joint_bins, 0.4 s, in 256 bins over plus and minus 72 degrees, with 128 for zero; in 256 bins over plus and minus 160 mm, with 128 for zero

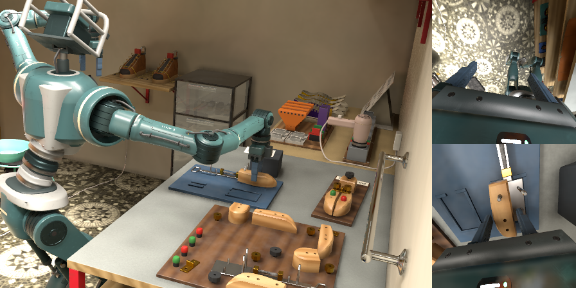R joints 70 52 -61 68 -106 98 -104, 540 -422 54, 0 -1 -100, 90 44 -1, 51. L joints 0 127 32 118 -43 96 -139, 301 288 316, 0 0 -100, 0 -100 0, 110. Torso joints 311. Base. Camera -756 -1481 728, 68 66 -32, 72 -69 7

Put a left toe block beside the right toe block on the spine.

131 128 129 128 129 132 128 119 128 128 128 128 128 128 128 255 128 128 128 128
